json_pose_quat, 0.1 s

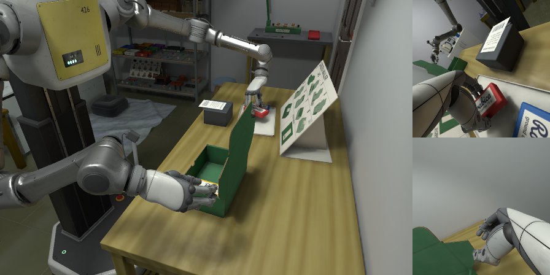R 654 -193 956, 29 82 -50, 94 -33 0, 30, tips 15 27 134, 25 74 136, 7 73 135, -11 44 71. L 570 525 815, 30 -9 -95, 29 96 0, 50, tips 13 -17 134, 26 -83 135, 7 -83 135, -11 -44 66. Base. Camera 875 -633 1403, -37 76 -54, 90 44 0
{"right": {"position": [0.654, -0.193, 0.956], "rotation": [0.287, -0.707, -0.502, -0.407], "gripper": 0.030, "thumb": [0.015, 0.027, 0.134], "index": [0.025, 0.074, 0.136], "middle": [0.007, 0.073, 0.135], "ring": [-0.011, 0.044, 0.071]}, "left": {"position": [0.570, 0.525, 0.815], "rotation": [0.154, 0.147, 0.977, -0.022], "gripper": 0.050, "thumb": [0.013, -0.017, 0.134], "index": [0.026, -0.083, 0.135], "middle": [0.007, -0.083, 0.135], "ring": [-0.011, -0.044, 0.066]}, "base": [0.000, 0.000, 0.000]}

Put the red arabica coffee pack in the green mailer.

{"right": {"position": [0.653, -0.194, 0.956]}, "left": {"position": [0.573, 0.478, 0.845], "rotation": [0.155, 0.112, 0.981, -0.017], "gripper": 0.035, "thumb": [0.014, -0.030, 0.132], "index": [0.025, -0.076, 0.135], "middle": [0.007, -0.076, 0.134], "ring": [-0.011, -0.045, 0.063]}}
